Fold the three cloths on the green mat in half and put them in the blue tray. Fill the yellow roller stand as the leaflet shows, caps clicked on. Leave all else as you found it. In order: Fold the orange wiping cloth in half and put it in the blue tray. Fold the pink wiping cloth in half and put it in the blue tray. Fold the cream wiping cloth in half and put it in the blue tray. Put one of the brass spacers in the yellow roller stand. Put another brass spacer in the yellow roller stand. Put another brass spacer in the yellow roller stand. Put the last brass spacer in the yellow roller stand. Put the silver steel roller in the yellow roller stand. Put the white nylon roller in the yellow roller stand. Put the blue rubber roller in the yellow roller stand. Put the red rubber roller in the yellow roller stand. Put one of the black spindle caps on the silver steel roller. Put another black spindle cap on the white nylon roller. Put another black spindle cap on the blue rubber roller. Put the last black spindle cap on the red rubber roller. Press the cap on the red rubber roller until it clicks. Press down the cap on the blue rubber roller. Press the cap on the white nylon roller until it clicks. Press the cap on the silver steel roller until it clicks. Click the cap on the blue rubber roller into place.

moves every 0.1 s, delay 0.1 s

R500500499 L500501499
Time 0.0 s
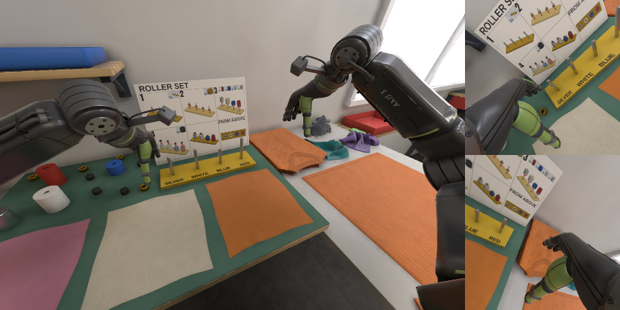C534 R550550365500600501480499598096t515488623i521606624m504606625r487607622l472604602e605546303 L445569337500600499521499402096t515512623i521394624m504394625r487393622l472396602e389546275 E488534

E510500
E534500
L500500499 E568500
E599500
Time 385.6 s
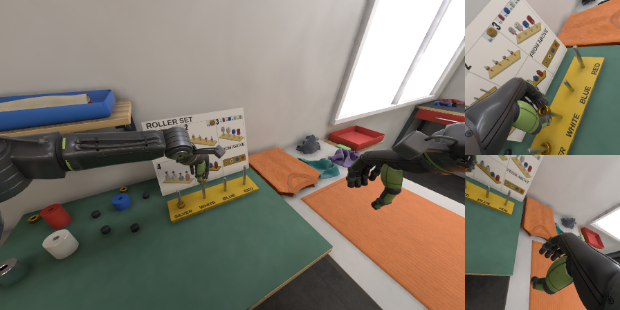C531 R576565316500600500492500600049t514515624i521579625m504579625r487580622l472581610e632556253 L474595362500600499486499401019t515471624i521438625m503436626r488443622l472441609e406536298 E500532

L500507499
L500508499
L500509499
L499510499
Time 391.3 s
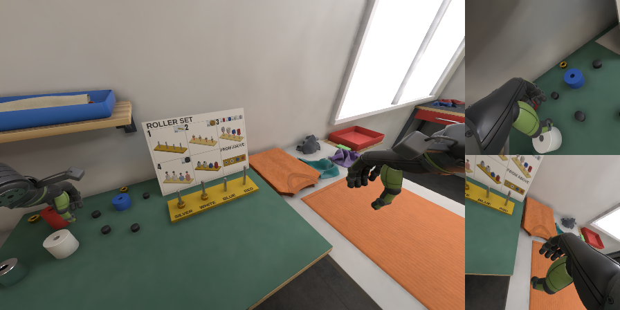C531 R576565316500600500492500600049t514515624i521579625m504579625r487580622l472581610e632556253 L379599328501600500552500415037t514479624i521428625m504428626r488427622l472426609e366560235 E500532

L451505481500491501500e502518477
L450505481500491501500
L451504482500491500500
L456505484499491500500
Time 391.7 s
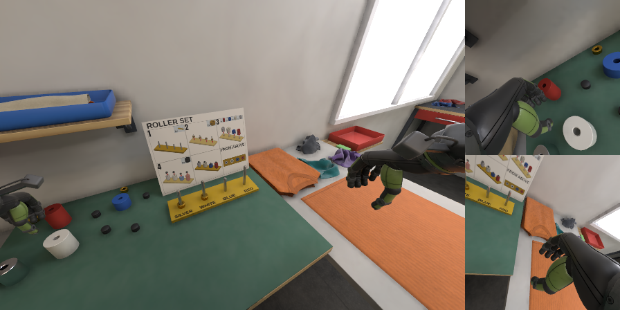C531 R576565316500600500492500600049t514515624i521579625m504579625r487580622l472581610e632556254 L357601319501600500563499423037t514479624i521428625m504428626r488427622l472426609e367566225 E500532

L462507489500492501500
L467513501500493501500
L470519513500493500500
L474520522500495500500
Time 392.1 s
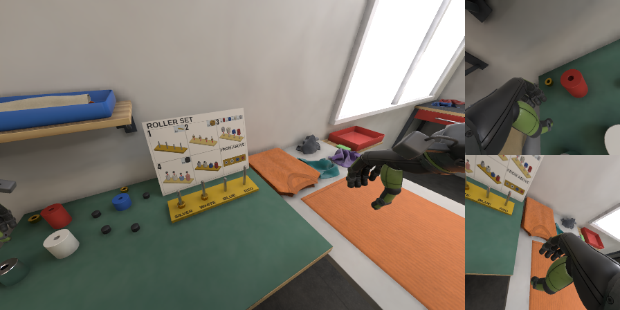C531 R576565316500600500492500600049t514515624i521579625m504579625r487580622l472581610e632556254 L342606319501600500572499431037t514479624i521428625m504428626r488427622l472426609e367565227 E500532

L477518526500496501500
L482513527
L486509527501498501500r500499500l500499500
L487507528
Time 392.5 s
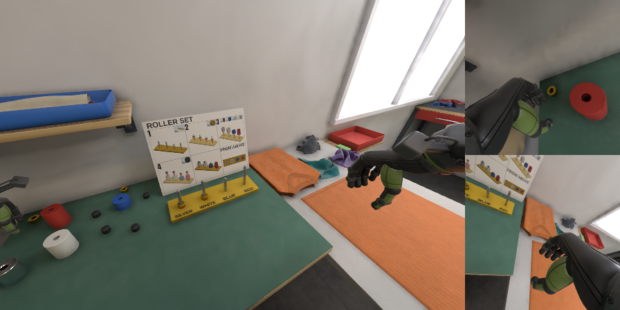C531 R576565316500600500492500600049t514515624i521579625m504579625r487580622l472581610e632556253 L333612331501600500575499434037t514479624i521428625m504428626r488427622l472425609e367558240 E500532

L489506528
L492504522
L495502515
L498501508
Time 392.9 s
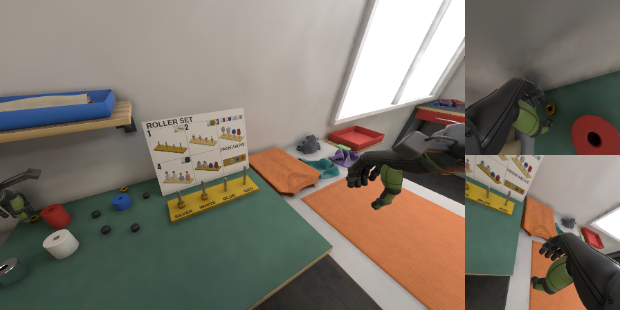C531 R576565316500600500492500600049t514515624i521579625m504579625r487580622l472581610e632556253 L329614340500600500575499434037t514479624i521428625m504428626r488426622l472425609e369554252 E500532

hold
hold
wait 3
L501500499
hold
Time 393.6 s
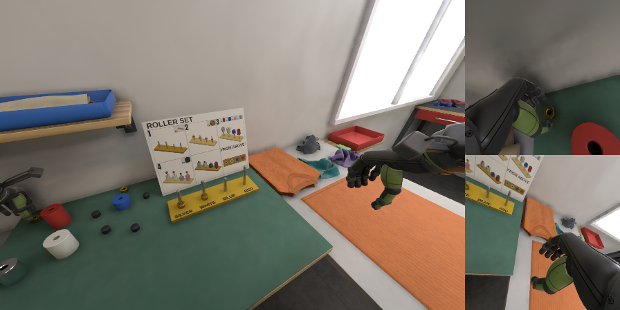C531 R576565316500600500492500600049t514515624i521579625m504579625r487580622l472581610e632556253 L329614341500600500575500434037t514479624i521428625m504428626r488426622l472425609e369554253 E500532

L501500500
hold
hold
L500507499
L500512499
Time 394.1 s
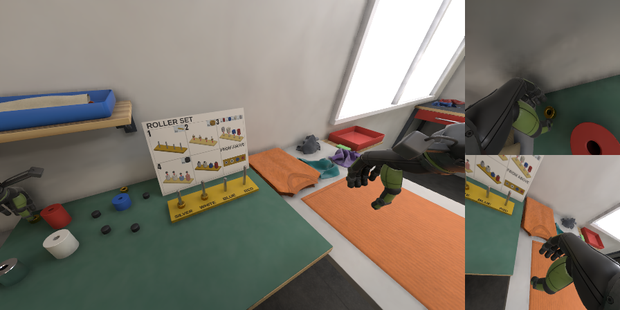C531 R576565316500600500492500600049t514515624i521579625m504579625r487580622l472581610e632556253 L329615341500600500575500434037t514479624i521428625m504428626r488426622l472425609e369554253 E500532

L501514500
L501513500
L500509500
hold
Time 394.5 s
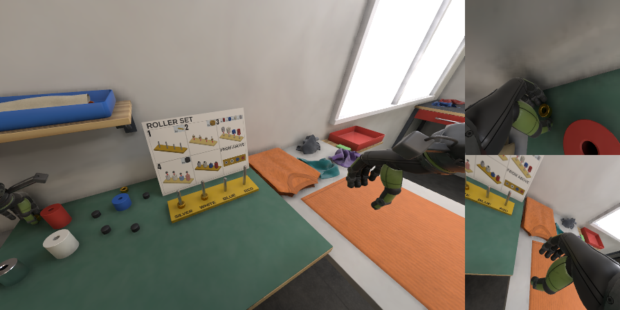C531 R576565316500600500492500600049t514515624i521579625m504579625r487580622l472581610e632556253 L329620341500600500575500434037t514479624i521428625m504428626r488426622l472425609e369555254 E500532

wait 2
Lt501496501i500505500m500506500r500505500l500505500
hold
Lt500495500i500505500m500506500r500505500l500505500
Lt500494500i500505500m500506500r500505500l500505500
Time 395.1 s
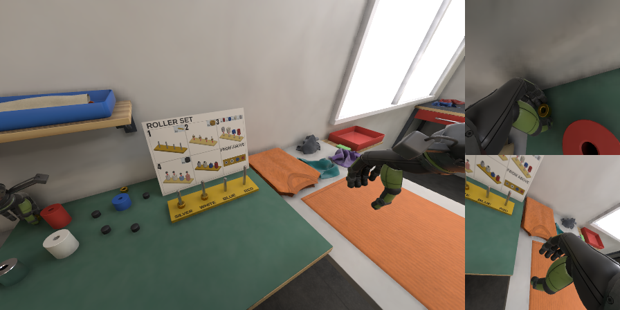C531 R576565316500600500492500600049t514515624i521579625m504579625r487580622l472581610e632556253 L329620341500600500575500434029t515476625i521432625m504433626r488431622l472429609e369555254 E500532

Lt500495500i500505500m500506500r500505500l500505500
Lt500498500i500505500m500501499r500505500l500505500
Lt500495499i499502500m500502499r500507500l500507500
Lt501486496i499505498m500504498
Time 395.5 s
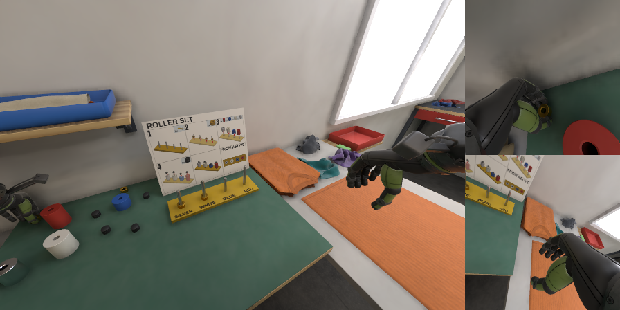C531 R576565316500600500492500600049t514515624i521579625m504579625r487580622l472581610e632556253 L329620341500600500575500434023t515474625i521436626m504436626r488437622l472435609e369555254 E500532

Lt502479494i499508497m500507498
Lt501484495i500507497m500506498
Li500508498m500507498r500501500
Lt500486496
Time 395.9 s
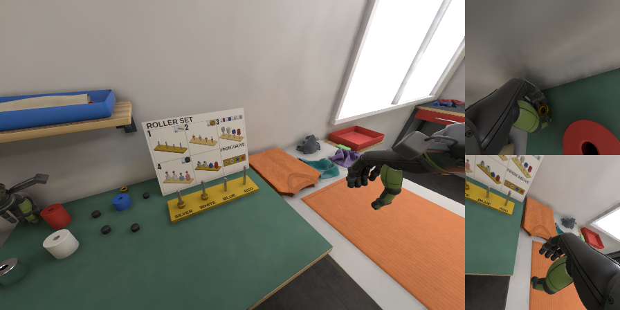C531 R576565316500600500492500600049t514515624i521579625m504579625r487580622l472581610e632556253 L329620341500600500575500434020t516471624i521436625m504435626r488442622l472440609e369555254 E500532

Lm501508497
hold
hold
L501495499
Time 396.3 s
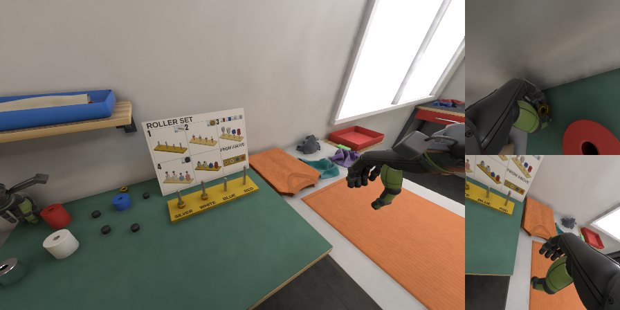C531 R576565316500600500492500600049t514515624i521579625m504579625r487580622l472581610e632556253 L329620341500600500575500434020t515471624i521436625m504435626r488442622l472440609e369555254 E500532

L501490498
L502486497
L503485494
L506488486t500484495i499509497
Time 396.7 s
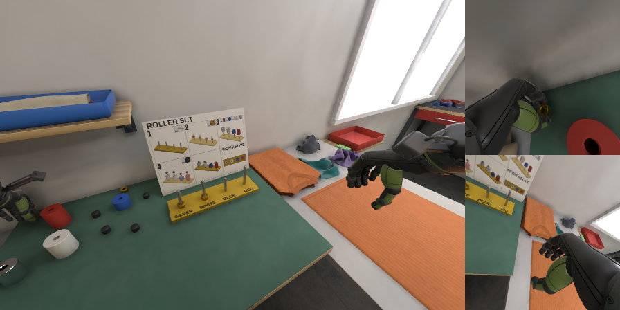C531 R576565316500600500492500600049t514515624i521579625m504579625r487580622l472581610e632556253 L329616340500600500575500434020t515471624i522436625m504435626r488442622l472440609e369555251 E500532

L511491477t500481494i499510497m500509497
L515492469500501499500t501479493i499511496
L518491465500502499500
L522487466500503500500m501510496
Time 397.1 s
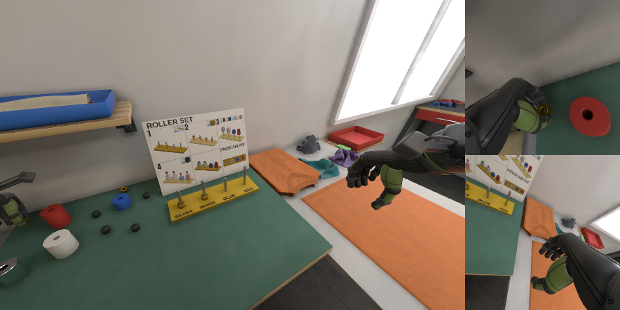C531 R576565316500600500492500600049t514515624i521579625m504579625r487580622l472581610e632556253 L334611329500600500575500433019t515470624i521437625m503435626r488442622l472440609e367560235 E500532

L526483470499504500500t501480494
L529481478499506500500
L532482487499507499500
L536487499499508499500
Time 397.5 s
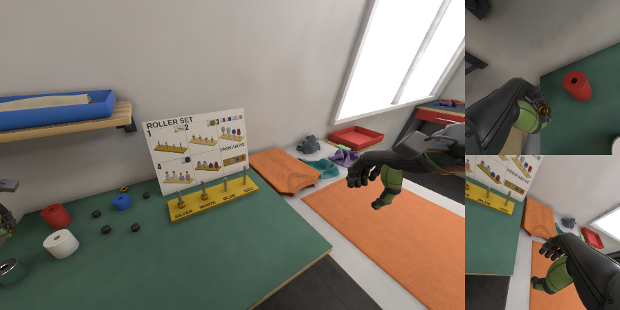C531 R576565316500600500492500600049t514515624i521579625m504579625r487580622l472581610e632556254 L346603318500600500570501428019t515471624i521437625m504435626r488442622l472440609e367565224 E500532

L541492510500508499500e499498506
L547495516500508500500e499497515
L551496519499509500500
L551496519500510499500
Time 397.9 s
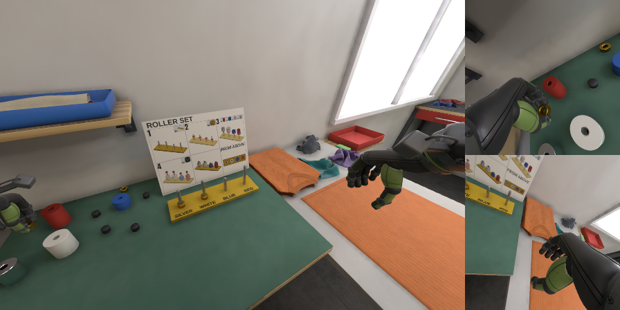C531 R576565316500600500492500600049t514515624i521579625m504579625r487580622l472581610e632556254 L365599322500600500560500420019t515471624i521437625m504435626r488442622l472440609e367563229 E500532

L550497517500510499500t501483495i499508498m501509497
L548496517500509500500t502481494i499509497m501510496
L547495517500509500500t501483495m501509497
L547495517500510499500t501486496i500507498m500508497
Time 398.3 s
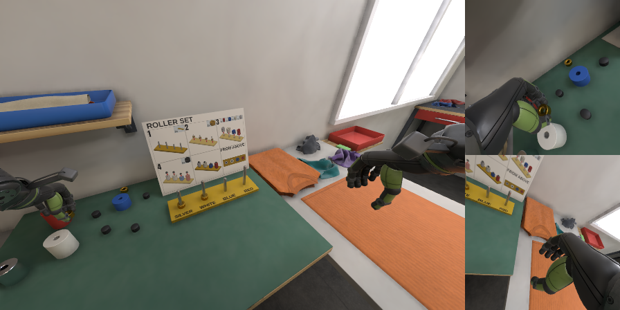C531 R576565316500600500492500600049t514515624i521579625m504579625r487580622l472581610e632556253 L386598330500600500548500412020t515471624i521437625m504435626r488442622l472440609e367557240 E500532

L547495516500510499500
L548495516500510500500
L546495516500510500500e509483532
L546495516500510500500e512481533
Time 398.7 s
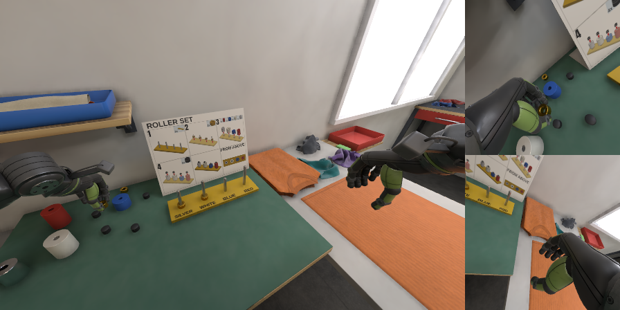C531 R576565316500600500493500600049t514515624i521579625m504579625r487580622l472581610e632556253 L407595337500600500534500406020t515471624i522437625m503435626r488442622l472440609e370550254 E500532

L547494516500510500500t501485496i499508498m501509497e514483534
L548494516500510499500t501486496i499507498e517483534
L548494516500510499500
L547493516501510500500
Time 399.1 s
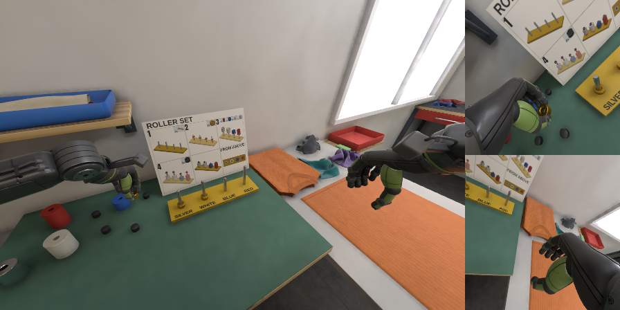C531 R576565316500600500493500600049t514515624i521579625m504579625r487580622l472581610e632556253 L428592344500600499520499402020t515471624i521437625m504436626r488442622l472440609e378542270 E500532

L547494516501510500500
L546495515500510500500t501484495i499508497
L546497515500510500500t501481494i499509497m501509496e527488529
L544498516500510499500t501479493i499510497m501510496
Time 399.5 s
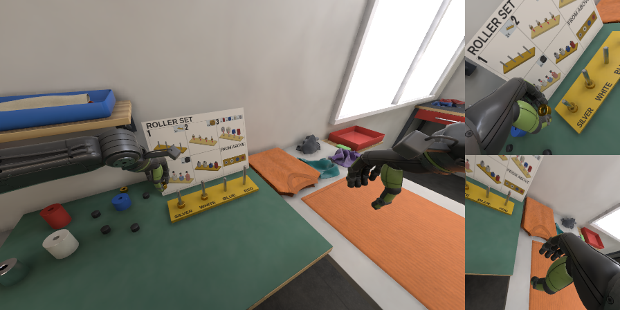C531 R576565316500600500493500600049t514515624i521579625m504579625r487580622l472581610e632556253 L449590351500600499504499400020t515471624i521437625m504436626r488442622l472440609e389537284 E500532

L543499517501509499500
L543501518501509500500t501483495i500509498m500509497
L541501518500510500500t500486496i500507498m500508497
L539501518500510500500t500484495i500508497m500509496e531498521
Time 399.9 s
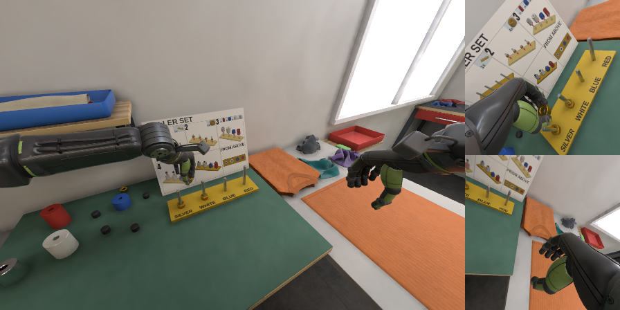C531 R576565316500600500492500600049t514515624i521579625m504579625r487580622l472581610e632556253 L468589359500600499489499401019t515471624i521437625m504435626r488442622l472440609e402536295 E500532

L536501518501509500500t501482494i499509497m501510496e530499518
L534503518501507500500t501480494i499510497e530502517
L532504516500506499500e528505515
L529505514501506499500e525506513
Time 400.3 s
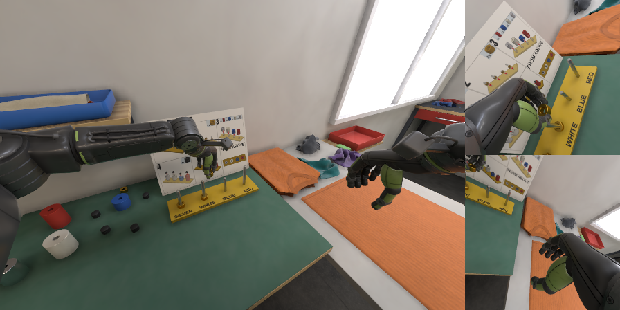C531 R576565316500600500493500600049t514515624i521579625m504579625r487580622l472581610e631556253 L484590367499600499477499403019t515471624i521437625m504436626r488442622l472440609e416537303 E500532

L524508512501505500500t501483494i499508497m500509496e523507511
L516511507501504500500t501481494i499509497m500510496e515507507
L509514502500503499500t501483495i499508498m500509496
L503512500t500485496i500507498
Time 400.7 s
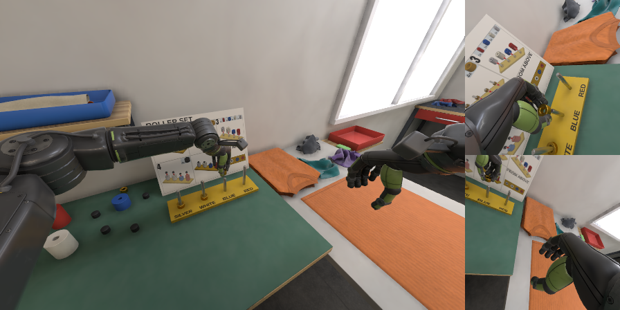C531 R576565316500600500493500600049t514515624i521579625m504579625r487580622l472581610e631556253 L493594372500600499470499405019t515471624i521437625m504436626r488442622l472440609e423540306 E500532

L501509500t500486496m501508497
L500506499501500500500
hold
hold
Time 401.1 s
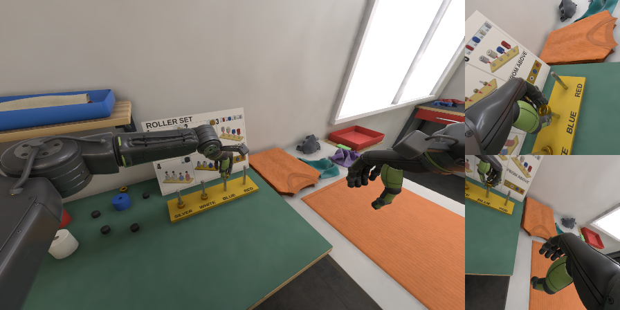C531 R576565316500600500492500600049t514515624i521579625m504579625r487580622l472581610e631556253 L494598372500600500469500405020t515471624i521437625m504436626r488442622l472440609e423541307 E500532

hold
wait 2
L498500499
hold
hold
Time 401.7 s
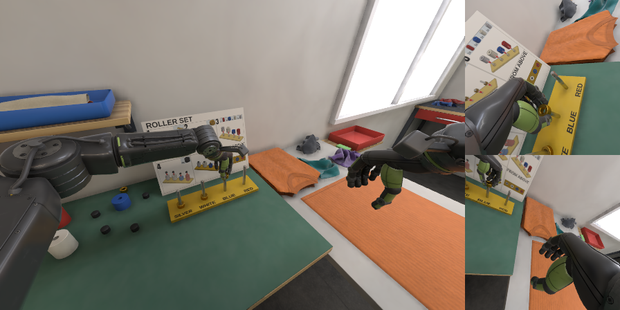C531 R576565316500600500492500600049t514515624i521579625m504579625r487580622l472581610e631556253 L494597372500600500469500405020t515471624i522437625m504436626r488442622l472440609e423541306 E500532

hold
L499500500
L499501500
L499502500
L499503500
L499504500
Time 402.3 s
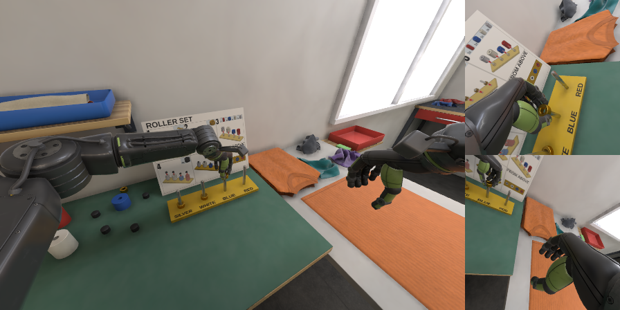C531 R576565316500600500492500600049t514515624i521579625m504579625r487580622l472581610e631556253 L494598372500600500469500405020t515471624i522437625m504436626r488442622l472440609e423542307 E500532

L499505500
L500506499
L500507499
L499508499
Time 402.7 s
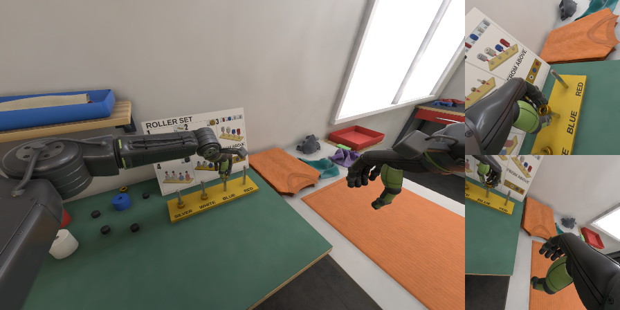C531 R576565316500600500492500600049t514515624i521579625m504579625r487580622l472581610e631556253 L494600372500600500469500405020t515471624i522437625m504436626r488442622l472440609e423543307 E500532

L499508499
L499509499
L499510499
L499513499
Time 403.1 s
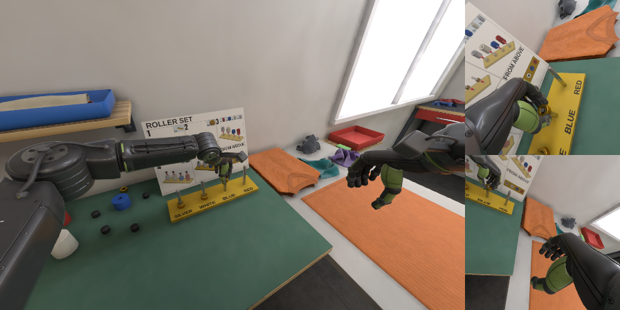C531 R576565316500600500492500600049t514515624i521579625m504579625r487580622l472581610e631556253 L494604372500600500469500405020t515471624i522437625m504436626r488442622l472440609e423545307 E500532

L500516499
L500518499e502507502
L499518500e503505502
L499515499
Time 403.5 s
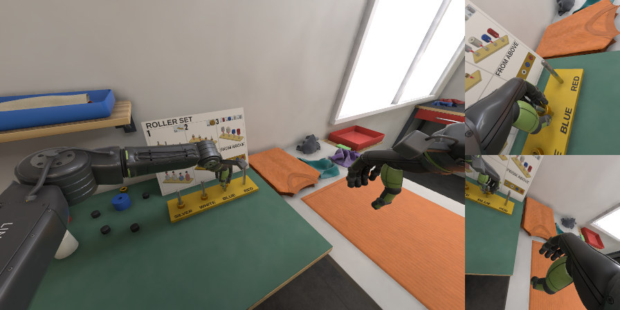C531 R576565316500600500492500600049t514515624i521579625m504579625r487580622l472581610e631556253 L494611372500600500469500405020t515471624i522437625m504436626r488442622l472440609e423548308 E500532

L500511499
L500506499
hold
hold
